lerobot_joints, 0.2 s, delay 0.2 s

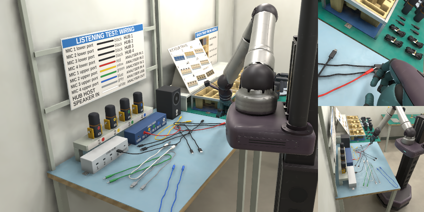R joints 94 58 28 108 67 -29 -43, 223 -449 68, 23 15 -96, -29 -93 -21, 6, tips 18 32 106, 18 62 108, 7 43 74, -10 40 66, -21 39 60. Torso joints 774. Base. Camera 87 1109 729, 27 -90 -35, -96 -27 -4
{"j1.pos": 93.6, "j2.pos": 57.8, "j3.pos": 28.3, "j4.pos": 108.4, "j5.pos": 67.0, "j6.pos": -28.5, "j7.pos": -42.7, "grip.pos": 6, "thumb_x.pos": 17.8, "thumb_y.pos": 31.9, "thumb_z.pos": 106.5, "index_x.pos": 17.8, "index_y.pos": 61.9, "index_z.pos": 108.1, "middle_x.pos": 6.7, "middle_y.pos": 43.3, "middle_z.pos": 74.0, "ring_x.pos": -9.9, "ring_y.pos": 40.3, "ring_z.pos": 66.2, "little_x.pos": -21.1, "little_y.pos": 38.9, "little_z.pos": 59.8, "t1.pos": 773.5, "forward.pos": 0.0, "left.pos": 0.0, "turn_left.pos": 0.0}

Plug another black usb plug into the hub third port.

{"j1.pos": 93.6, "j2.pos": 57.7, "j3.pos": 28.3, "j4.pos": 108.4, "j5.pos": 67.0, "j6.pos": -28.5, "j7.pos": -42.7, "grip.pos": 29, "thumb_x.pos": 65.6, "thumb_y.pos": 79.6, "thumb_z.pos": 90.3, "index_x.pos": 22.2, "index_y.pos": 133.9, "index_z.pos": 104.4, "middle_x.pos": 3.0, "middle_y.pos": 118.8, "middle_z.pos": 119.7, "ring_x.pos": -15.4, "ring_y.pos": 88.6, "ring_z.pos": 115.0, "little_x.pos": -29.1, "little_y.pos": 62.8, "little_z.pos": 96.8, "t1.pos": 773.5, "forward.pos": 0.1, "left.pos": 0.0, "turn_left.pos": 0.0}
